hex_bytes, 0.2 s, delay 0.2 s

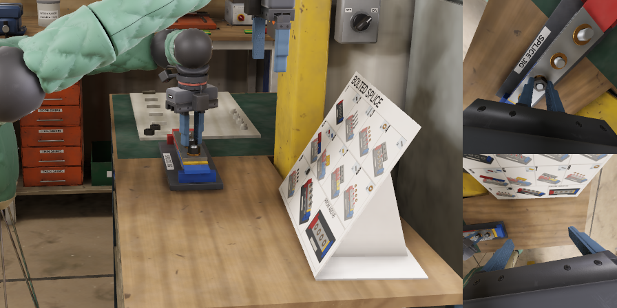R 73 249 1338, 0 100 0, 28 0 -96, 110. L -76 504 1678, 0 100 1, 81 0 58, 23. Camera 581, 1 30 95, 100 -3 0

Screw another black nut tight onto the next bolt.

8017FF8008008008000007FA8037FC8018047ADA90
